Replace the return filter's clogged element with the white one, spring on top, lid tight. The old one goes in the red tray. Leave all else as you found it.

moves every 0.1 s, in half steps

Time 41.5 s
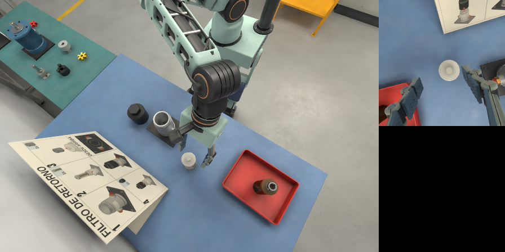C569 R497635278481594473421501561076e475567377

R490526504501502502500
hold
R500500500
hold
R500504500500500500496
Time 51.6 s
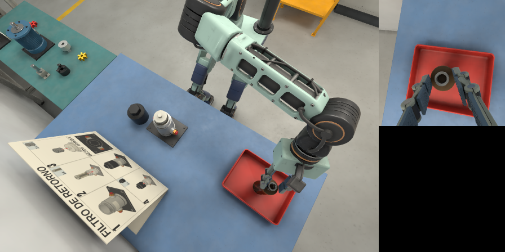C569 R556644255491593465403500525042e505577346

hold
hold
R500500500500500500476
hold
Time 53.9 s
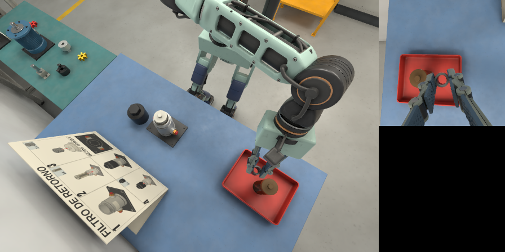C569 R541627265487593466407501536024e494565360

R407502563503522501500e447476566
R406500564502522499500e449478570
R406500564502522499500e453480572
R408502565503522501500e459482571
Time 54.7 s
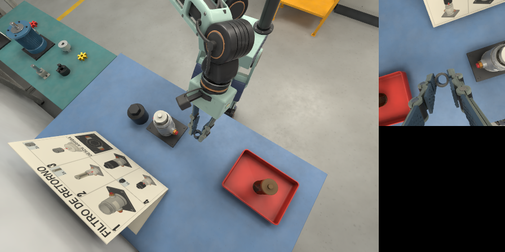C569 R501627293478593472423501564024e475558392

R408500565501522502500e477494572
R408502565501522502500
R409502562503520501500
R411510561503520501500
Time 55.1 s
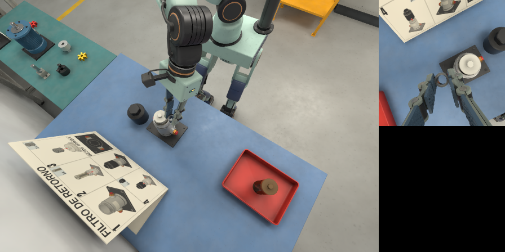C569 R478627309473593477436501576024e471557408

R421522555500518500500e485510555
R448536538500512500500e484514534
R479540516e488512507
R497528502501502502500
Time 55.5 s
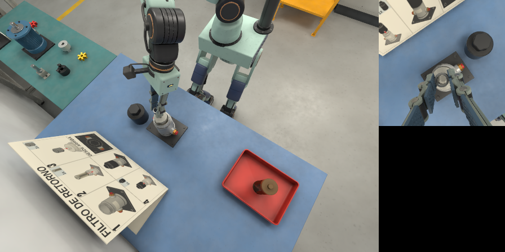C569 R467634317471594479443501582024e467559416

hold
hold
hold
R499504498
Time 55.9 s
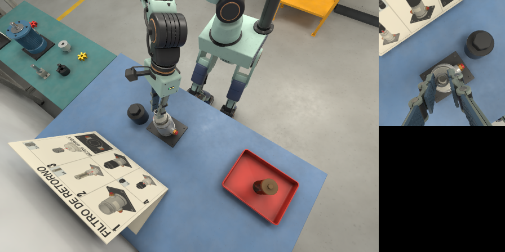C569 R467635317471593479443500582024e467559416

R499510498
R502514499
R502516499
R500516500
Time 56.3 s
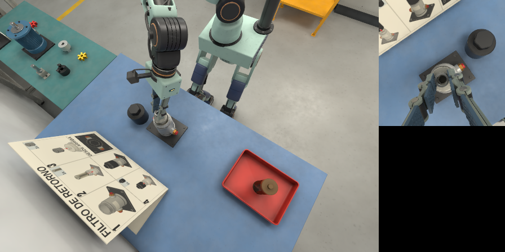C569 R467638317471593480443500582024e467560415

R500514500
R500508500
R500504500500500500520
hold
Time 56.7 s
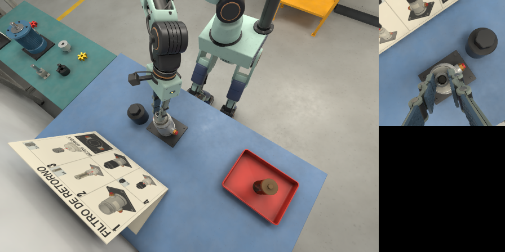C569 R467640317471593479443500582026e467560415

hold
hold
hold
hold
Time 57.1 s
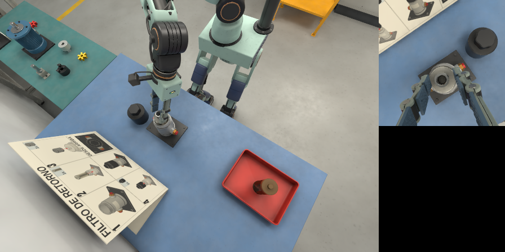C569 R467640317471593479443500582044e467560415

R500478500
R496458500502500499540
R476448503503504493540e499502506
R454456505506510487540e489514502
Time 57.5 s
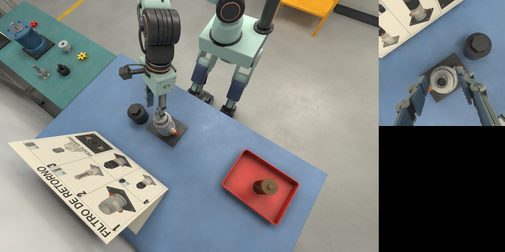C569 R463632317473595481445501583060e467559416

R429486512510516482540e477528493
R415518518514518477529
R410534533515520474500
R416538546513520475500
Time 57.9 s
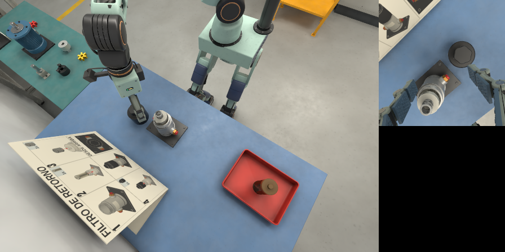C569 R448634321487599492455501589096e461567414

R429546552511518479500
R443554548510514482500e470546509
R467552530507510489500
R487544513
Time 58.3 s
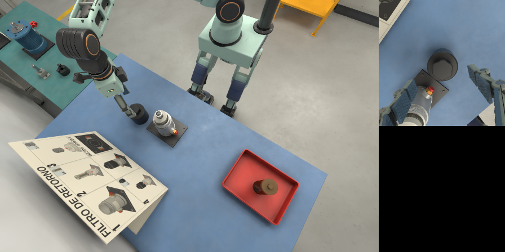C569 R436646330502600500466501594096e455576416

R498524504
hold
R500500500
hold
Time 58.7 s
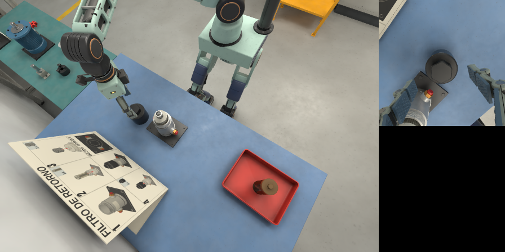C569 R435648331501600500465500594096e455577416

R500502500
R497512499
R497528499
R500554500
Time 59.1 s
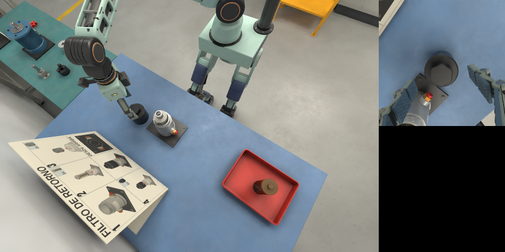C569 R435651331501600500465500594096e454578416

R500570500e484532501
R500564500
R500548500
R502528499
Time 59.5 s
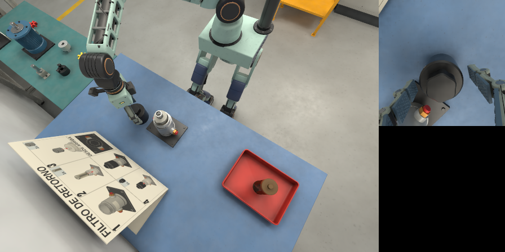C569 R435664331501600500465500594096e452583416

R500514500
hold
hold
R500500500500500500460
R500500500500500500460
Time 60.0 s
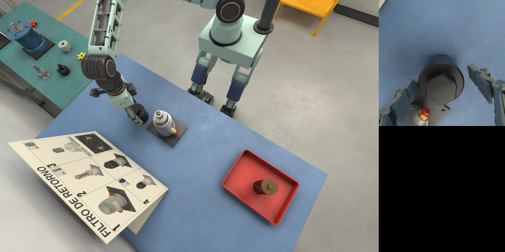C569 R435666331501600500466500594096e451584416

R500500500500500500460
R500500500500500500460
R500500500500500500460
R500500500500500500490
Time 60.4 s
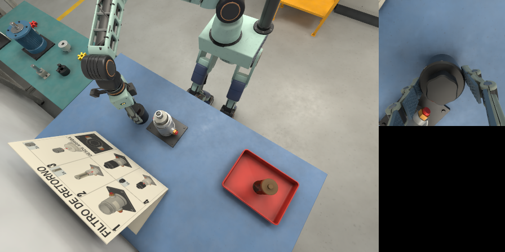C569 R435665331501600500466500594074e451584416

R500500500500500500490
R500500500500500500490
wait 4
R500486500
R500468500
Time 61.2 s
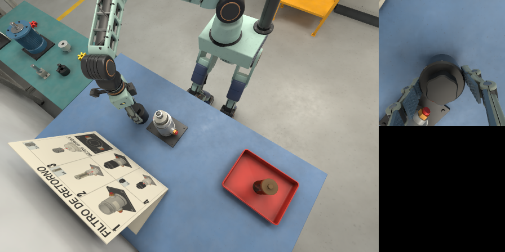C569 R435665331501600500466500594074e452584416

R500442500e510480501
R500422500e513474499
R500412500e517468497
R500412500e517466494
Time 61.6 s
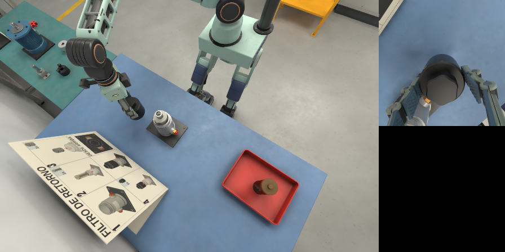C569 R435649331501600500465501594074e454578416

R504412500e518466491
R513412494502498499500
R536422482500492500500
R559436470500484500500
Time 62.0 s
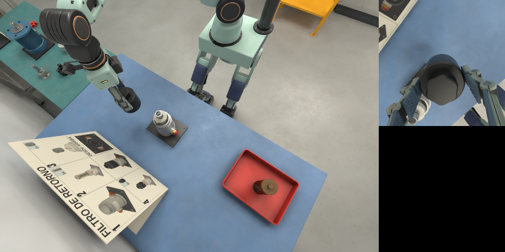C569 R437633330501600500464501593074e459571414

R578450463501480502500
R589462458500478500500e517482463
R593470456500478500500e513488461
R587476457502480499500e515490460
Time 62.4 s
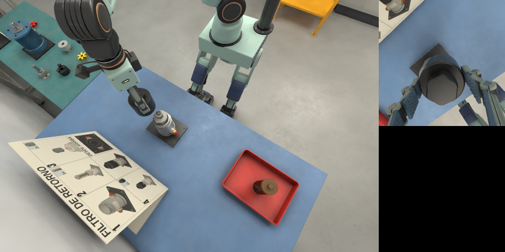C569 R457622320500600500449500586074e463566407

R562496470499486498500
R533518484499492498500
R510518496499496498500
hold
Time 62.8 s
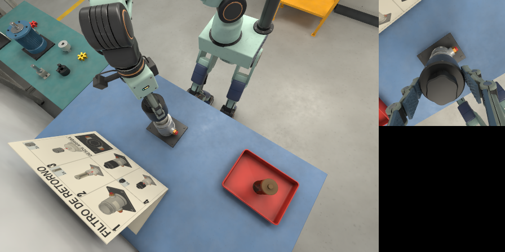C569 R466624316500600500442500582074e464566403

R500500500
hold
R500502500
R500518500
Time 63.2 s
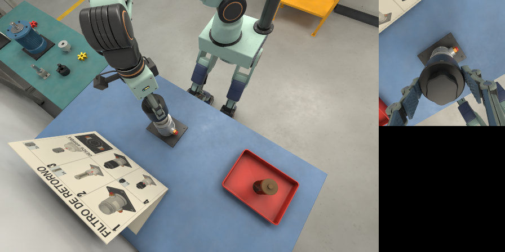C569 R466624316501600500442500582074e464566403

R499536498
R499548498
R500548500
R499540503
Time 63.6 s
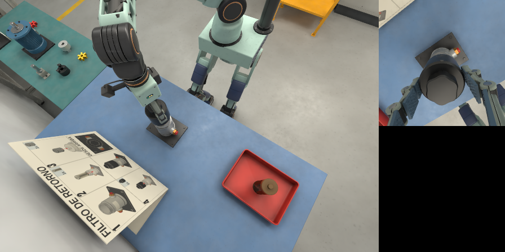C569 R466633316501600500442500582074e462569403

R500528500
R500516500
R500512500e493512500
R500510500
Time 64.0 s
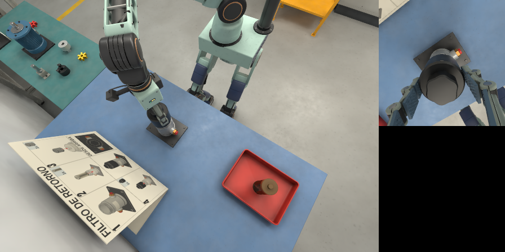C569 R466638316501600500442500582074e460571403

R500510500
R500506500
hold
hold
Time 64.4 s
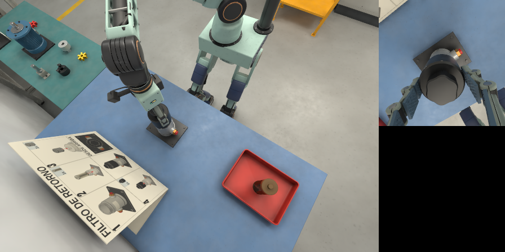C569 R466639316501600500442500582074e460571403

R498502501500530500500
R498502501500566500500
R499502503500594500500
R499502503500610500500e526466500
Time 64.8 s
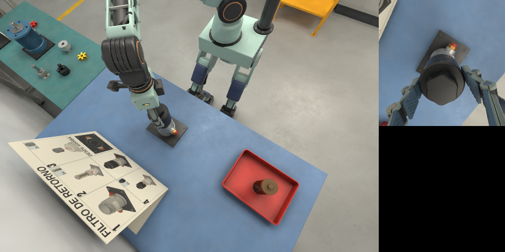C569 R466640316501600500491500600074e463566403

R499502503500618500500
R500502504500618500500
R500502504500618500500e536462496
R502502503500620500500
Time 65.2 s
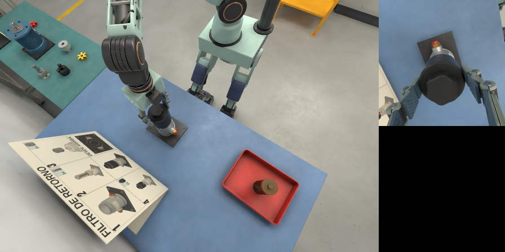C569 R466640316501600500571500570074e470559403

R502502503502622499500
R504502502502620499500e537466488
R504502502502620499500
R504502502502618499500e536474486
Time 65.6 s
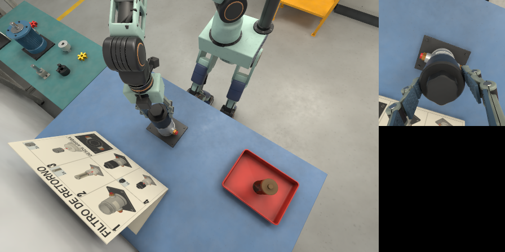C569 R467640316500600500599500488074e479551401

R506502501502618499500
R506502501502620499500
R504500500502620499500e533482484
R504500500499620498500
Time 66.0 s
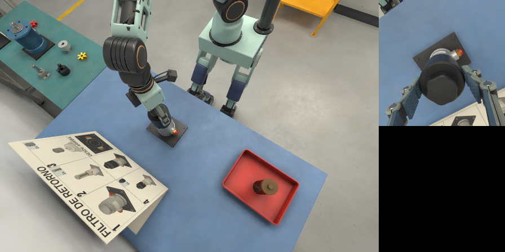C569 R467640316500600500561500421074e487546398

R504500500499618498500
R505500497500618500500e526490486
R503500498500620500500
R503500498500620500500
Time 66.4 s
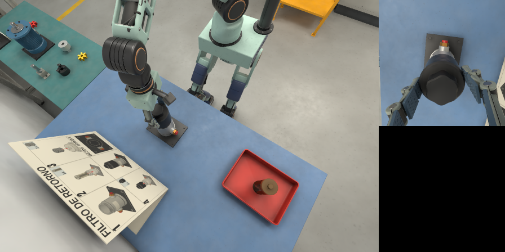C569 R467640316500600501477501403074e493544394

R502500496498618501500
R502500496498610501500e520494490
R502500496498570501500
R503500498498524501500
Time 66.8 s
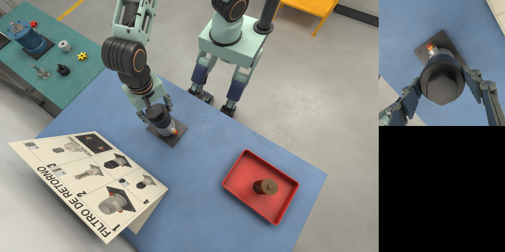C569 R467640315501600501416501445074e497542392

hold
hold
R503500498498500501511
hold
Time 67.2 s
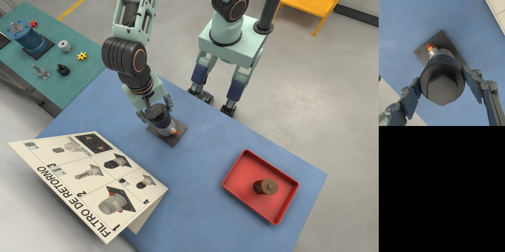C569 R467640315501600501416501446080e497542392

hold
hold
R500502500500474500500
R500502500500428500500
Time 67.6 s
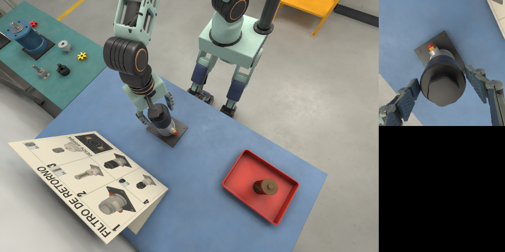C569 R467640315500600500425501434085e497542393

R498500501500396500500
R498500501500386500500e472510513
R499500503500386500500
R499500503502386499500
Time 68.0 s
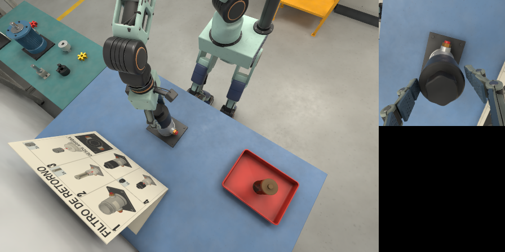C569 R467640316501600500500500400085e492544395

R500500500502384499500e468514513
R500502500500384500500
R498502501500386500500
R500500500500386500500e464520514
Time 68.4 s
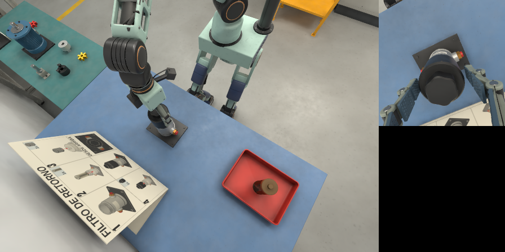C569 R467640316500600500576500435085e486547398

R499500498500386500500
R498500501500384500500
R500500500500386500500e463528512
R501500502502386499500
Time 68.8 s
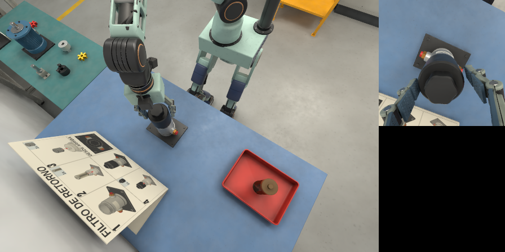C569 R467640316501600500599499517085e478552401

R498502501502386499500e460534508
R500500500500386500500
R500500500500388500500e462534507
R500500500500386500500
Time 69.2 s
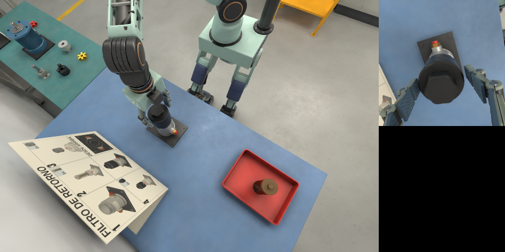C569 R467640316501600500552499586085e470559403

R500502500500386500500
R500502500500386500500e467540504
R500500500500386500500
R500502500500386500500e471542499
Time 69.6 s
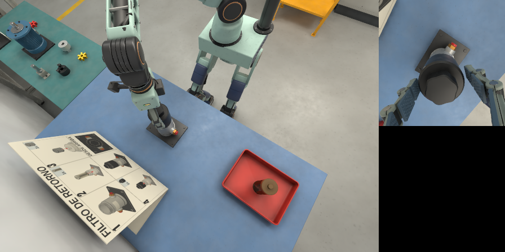C569 R466640316501600500468500595085e463567403

R502500499500412500460
R500500500500458500460
R500500500500490500460
R500500500500500500460
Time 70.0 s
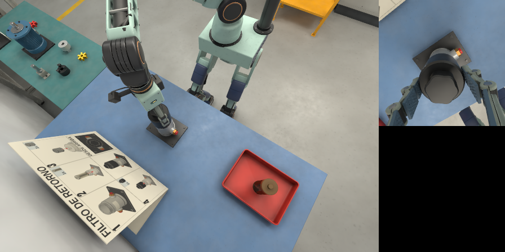C569 R466640316501600500442500581074e460571403

R500502500500500500490
R500502500500500500490
R500502500500528500490
R500502500500576500500e514476500
